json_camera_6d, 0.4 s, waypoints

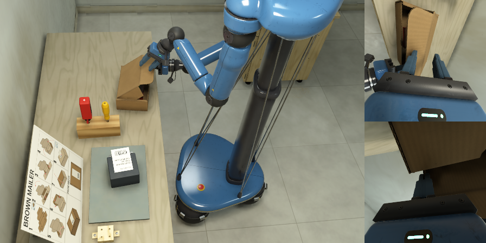R -190 -288 1944, -100 -5 3, -6 74 -67, 2. L -168 -262 1801, -63 49 60, -78 -38 -50, 41. Base. Camera 1463, 7 -62 -78
{"right": {"position": [-0.190, -0.288, 1.944], "rotation": [-0.009, 0.672, 0.741, -0.059, 0.739, -0.671], "gripper": 0.002}, "left": {"position": [-0.168, -0.262, 1.801], "rotation": [0.021, 0.783, -0.622, -0.776, -0.379, -0.504], "gripper": 0.041}, "base": [0.000, 0.000, 0.000]}

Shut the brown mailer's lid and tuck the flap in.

{"right": {"position": [-0.191, -0.289, 1.943], "rotation": [-0.003, 0.672, 0.740, -0.055, 0.739, -0.671], "gripper": 0.000}, "left": {"position": [-0.175, -0.240, 1.828], "rotation": [0.021, 0.783, -0.622, -0.776, -0.380, -0.504], "gripper": 0.042}, "base": [0.000, 0.000, 0.000]}
